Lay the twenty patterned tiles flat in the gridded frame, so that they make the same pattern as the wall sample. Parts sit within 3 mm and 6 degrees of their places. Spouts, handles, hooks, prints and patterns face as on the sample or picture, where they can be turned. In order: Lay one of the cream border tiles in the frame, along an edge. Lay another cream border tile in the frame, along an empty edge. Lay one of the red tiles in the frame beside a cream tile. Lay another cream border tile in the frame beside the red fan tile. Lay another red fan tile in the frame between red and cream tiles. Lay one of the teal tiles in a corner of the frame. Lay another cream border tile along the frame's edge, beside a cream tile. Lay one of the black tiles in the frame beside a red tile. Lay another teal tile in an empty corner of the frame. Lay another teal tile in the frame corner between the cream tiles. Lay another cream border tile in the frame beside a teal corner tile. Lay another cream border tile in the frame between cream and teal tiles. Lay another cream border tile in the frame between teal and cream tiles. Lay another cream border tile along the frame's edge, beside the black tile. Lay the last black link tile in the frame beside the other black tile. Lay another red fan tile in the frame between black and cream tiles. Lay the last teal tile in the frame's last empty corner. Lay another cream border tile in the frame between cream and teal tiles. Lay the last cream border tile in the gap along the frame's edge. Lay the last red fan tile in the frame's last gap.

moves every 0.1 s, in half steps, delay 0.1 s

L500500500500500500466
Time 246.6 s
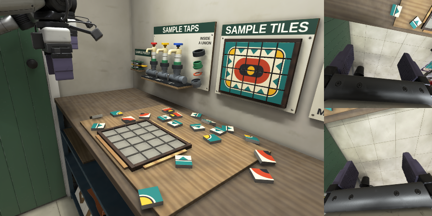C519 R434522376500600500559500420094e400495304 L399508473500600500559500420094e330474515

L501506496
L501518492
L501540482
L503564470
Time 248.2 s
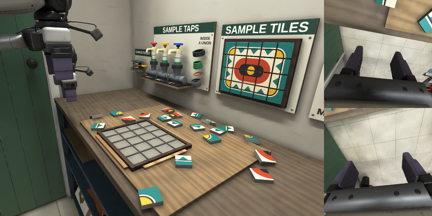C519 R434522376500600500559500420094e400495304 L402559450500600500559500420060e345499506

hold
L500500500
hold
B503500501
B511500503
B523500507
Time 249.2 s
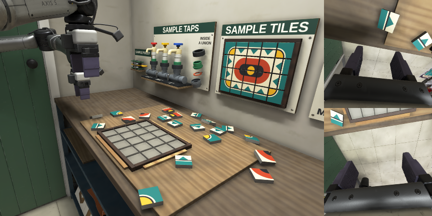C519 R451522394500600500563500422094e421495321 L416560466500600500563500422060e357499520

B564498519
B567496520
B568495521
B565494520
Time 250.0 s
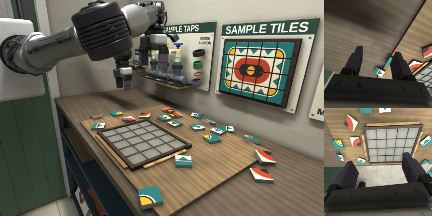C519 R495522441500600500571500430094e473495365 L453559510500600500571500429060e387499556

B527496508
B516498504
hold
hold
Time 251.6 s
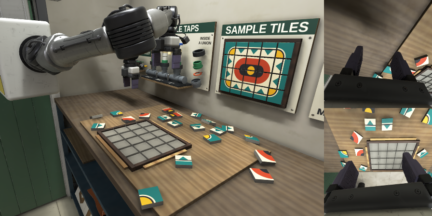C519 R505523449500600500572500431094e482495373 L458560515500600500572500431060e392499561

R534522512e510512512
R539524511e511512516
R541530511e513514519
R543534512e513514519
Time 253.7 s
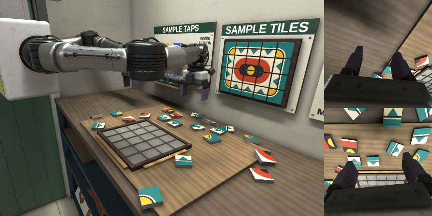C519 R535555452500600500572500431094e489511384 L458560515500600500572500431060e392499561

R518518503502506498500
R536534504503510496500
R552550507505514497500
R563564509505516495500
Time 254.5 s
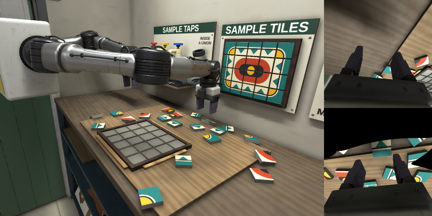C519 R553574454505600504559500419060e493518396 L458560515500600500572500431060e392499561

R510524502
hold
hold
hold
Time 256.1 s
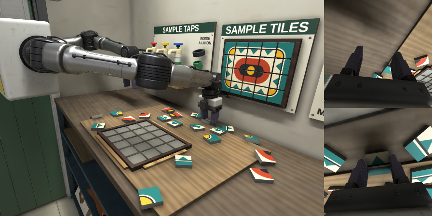C519 R555582454508600505557499418047e493521397 L458560515500600500572500431060e392499561

R498494500
R496486497500500500492
R491468492
R481450482500496500500
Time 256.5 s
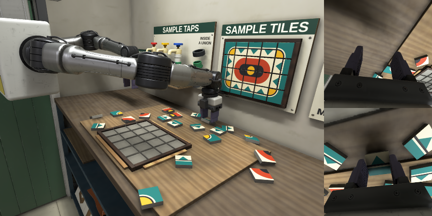C519 R554579454508600505557499418047e493520395 L458560515500600500572500431060e392499561

R464440465502484502500
R451444447503470505500
R439462430505456507500
R435480421509446508500
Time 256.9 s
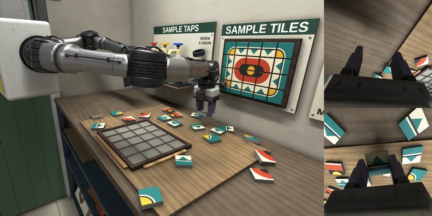C519 R545568444505600508572502431047e487516380 L458560515500600500572500431060e392499561

R433494419511440508500
R435498419511438506500
R437500422513438504500
R437502422514438502500
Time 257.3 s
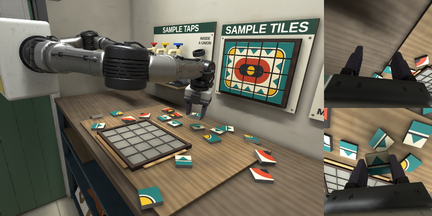C519 R531567427496598517595510469047e475513362 L458560515500600500572500431060e392499561

R437502420516438501500e435490432 Le500498500
R437500420518438501500e432494435
R437500422518440499500e430496439
R437502422519440497500
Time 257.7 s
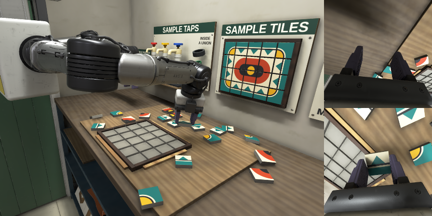C519 R518567410486596525598510514047e461511348 L458560515500600500572500431060e392499561

R439504422521442498500
R442510427521446498500
R452520441517454495500
R465526455513466496500
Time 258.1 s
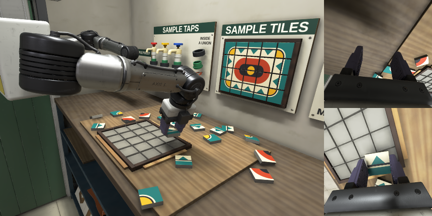C519 R505570395478592531586503551047e447510339 L458560515500600500572500431060e392499561

R480526474509480497500
R494522491e491510494
R500512498
hold
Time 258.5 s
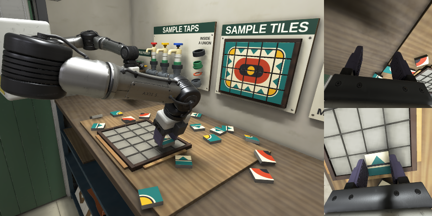C519 R503574392476591533581500559047e445512338 L458560515500600500572500431060e392499561

hold
R500508498
R500518498
R500518500
R500514500
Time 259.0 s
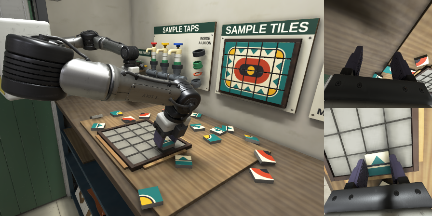C519 R503577391476591533581500559047e445512338 L458560515500600500572500431060e392499561

R502510498
R500508498500498500510
R500504500500498500507
R500502500500500500500
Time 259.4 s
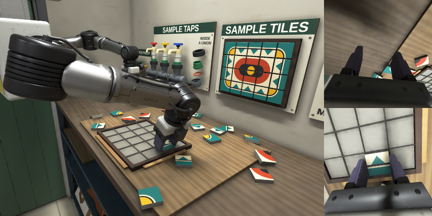C519 R503579391476591533581500559047e446512338 L458560515500600500572500431060e392499561

hold
hold
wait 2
R500498500
R502494500
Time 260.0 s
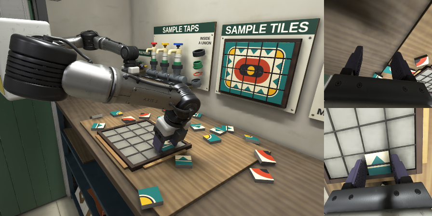C519 R503579391476591533581500559054e446512338 L458560515500600500572500431060e392499561

R504482503
R507474505498502500506
R524470516496510499500
R543470530496518501500
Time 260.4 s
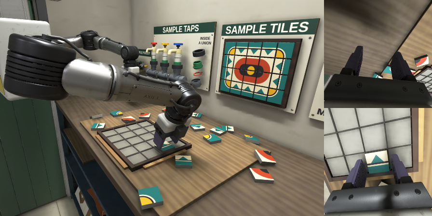C519 R504575392477592532582500558054e447511339 L458560515500600500572500431060e392499561

R567478546494524501500
R581490557492530499500
R588498562490534498500
R588500562490536498500
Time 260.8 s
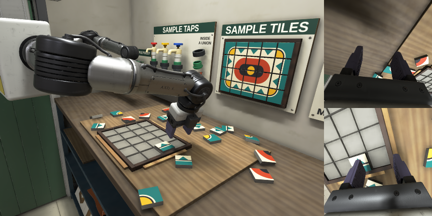C519 R519571402483593532591503541060e460511347 L458560515500600500572500431060e392499561

R588502562492536497500
R590502563494536497500
R590502563494536497500
R592500563494536497500
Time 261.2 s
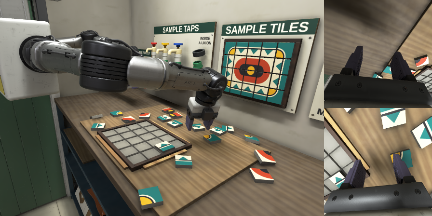C519 R538571415492595530599504516060e475513361 L458560515500600500572500431060e392499561

R591500561494536497500
R591502561496536497500e556506585
R589506560497534495500e551504590
R585510558499534496500e546504594
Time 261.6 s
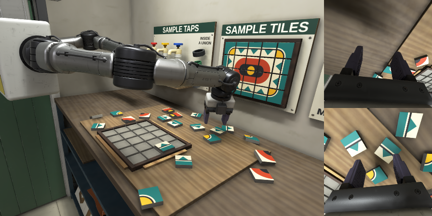C519 R557572428500596528599502490060e487515379 L458559515500600500572500431060e392499561

R569518547499528496500
R553522534499520496500
R529524517498512498500
R513522506
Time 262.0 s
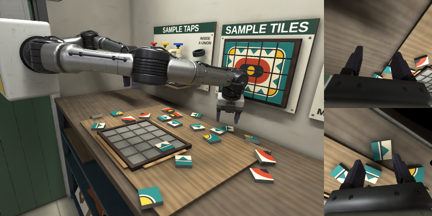C519 R570576438507596526596500472060e493518394 L458559516500600500572500431060e392499561

hold
hold
hold
R500500500
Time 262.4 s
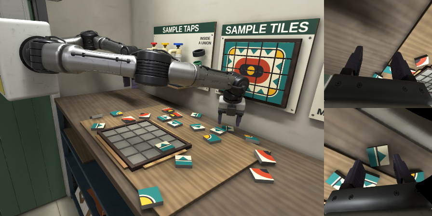C519 R571578438508596526596500471060e493518395 L458560515500600500572500431060e392499561

R500502500
R501510504
R505518509502502500500
R504522513
R504522513
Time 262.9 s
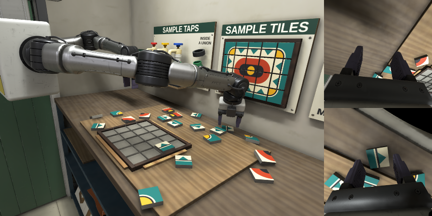C519 R571580439508596527595500470060e494520397 L458560515500600500572500431060e392499561

R503518509
R501514504
R502510502
R500506500500500500479
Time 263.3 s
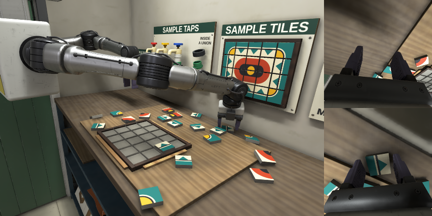C519 R572584441508596527595500470060e494522400 L458560515500600500572500431060e392499561

R500504500
hold
R500502500
hold
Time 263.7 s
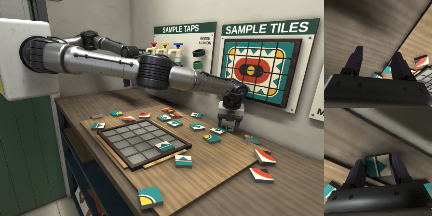C519 R572585441508596527595500470048e494522400 L458560515500600500572500431060e392499561

hold
R500500500
R500496500500500500492
R496488497
R489468492500498500500
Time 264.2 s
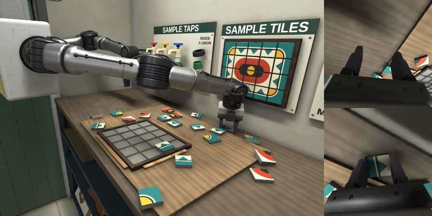C519 R572584441508596527595500470047e494521399 L458560515500600500572500431060e392499561

R478448484
R453440467498492502500
R430444457498486500500
R413462450498480500500
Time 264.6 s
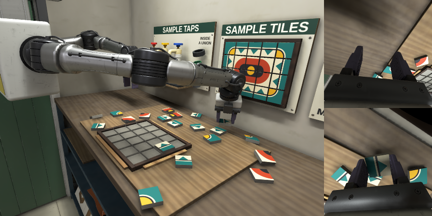C519 R563572435507596526597499476047e489516384 L458560515500600500572500431060e392499561

R404480448498476502500
R400494448498472502500
R402500448500472502500
R402500448500472502500
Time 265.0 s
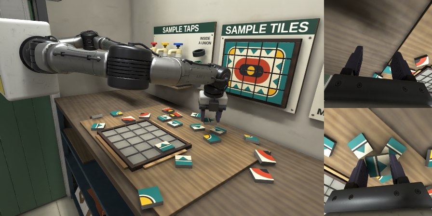C519 R543570424503597526600499494047e477514364 L458560515500600500572500431060e392499561

R403500450500472502500
R403500450500470502500
R401500450500470502500e430498437 Le500498500
R402502448500472502500e425502440
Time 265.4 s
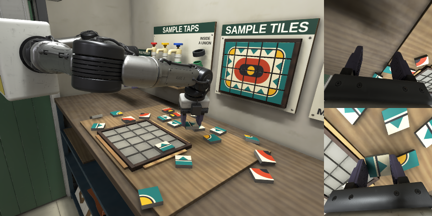C519 R522570413497597525599499515047e463512349 L458559515500600500572500431060e392499561

R402502448500472502500e423500444
R402502448500472502500
R404500448502470502500
R404500448502470502500
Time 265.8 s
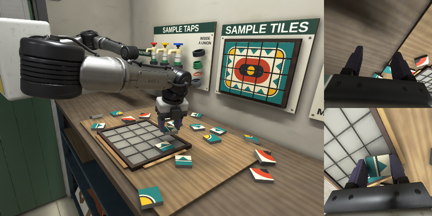C519 R502570403491597524594500534047e445511338 L458560515500600500572500431060e392499561

R404500448502472502500e406496459
R403504450502474500500e403498464
R409510453504474503500e408498471
R426514460504478503500
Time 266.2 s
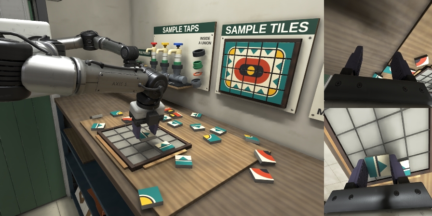C519 R481571392486596523585500552047e426510331 L458559515500600500572500431060e392499561

R446518470502484502500
R470518485500490500500
R489516494
R498508498
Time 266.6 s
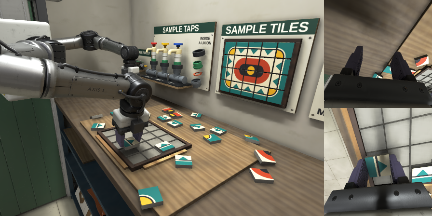C519 R474575388484596523581500559047e419509329 L458560515500600500572500431060e392499561

hold
R500500500
hold
R500502500
R500508500
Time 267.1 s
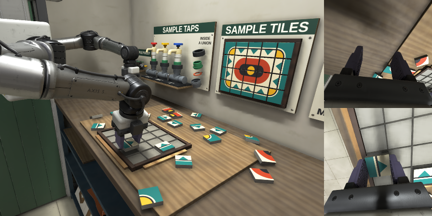C519 R474575388484596522581500559047e419509329 L458560515500600500572500431060e392499561

R500516498
R500516498
R500514498
R500510500
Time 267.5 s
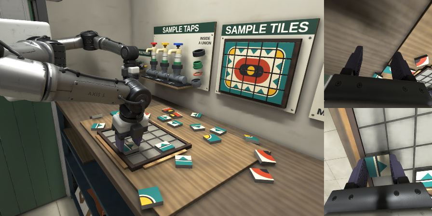C519 R474578388484596523581500559047e419510329 L458560515500600500572500431060e392499561

R500506500500500500510
R500504500500500500507
hold
hold
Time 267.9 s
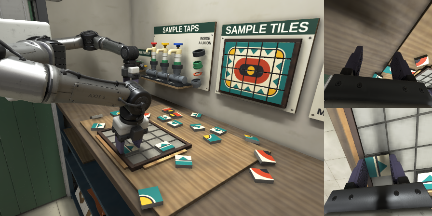C519 R474579388484596523581500559056e420510329 L458560515500600500572500431060e392499561

hold
hold
hold
R500498500
R500492500
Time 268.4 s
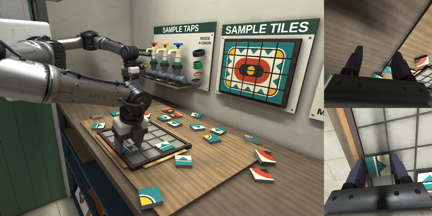C519 R474579388484596523581500559054e420510329 L458560515500600500572500431060e392499561

R502478498e494500499
R511464498500504500506e494502499
R531458499498518500500
R555462498496532499500
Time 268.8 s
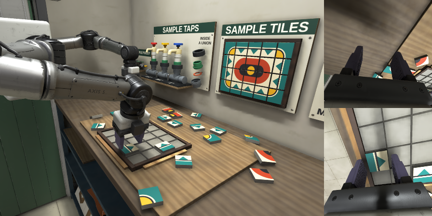C519 R476573387485596523584500554054e419510329 L458560515500600500572500431060e392498561

R582474496494546499500
R602486496496558499500
R613496496498564500500e566510518
R615500494498566500500e566514520
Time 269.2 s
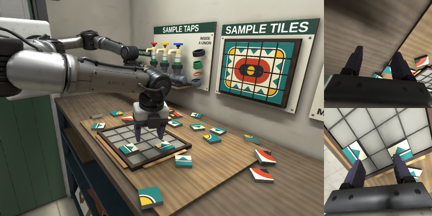C519 R496569386494597524598501518060e431510332 L458560515500600500572500431060e392499561

R615500494500566498500
R615500494502566498500
R615502494504566499500
R615500494504566499500
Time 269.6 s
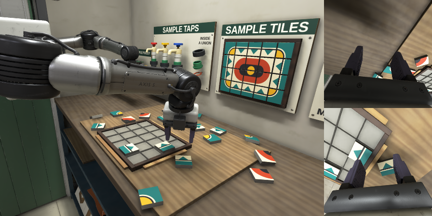C519 R520569385506597525595501470060e445511338 L458560515500600500572500431060e392498561

R614500496506566499500
R615500494511566498500
R615500494513564498500
R615500492512564500500
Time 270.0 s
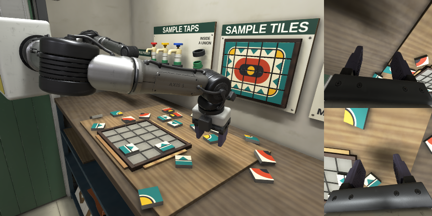C519 R544569384519595526571505430060e459512347 L458560515500600500572500431060e392498561

R615500494516564501500
R615500494518564499500
R613504494518562499500
R607508495518558499500
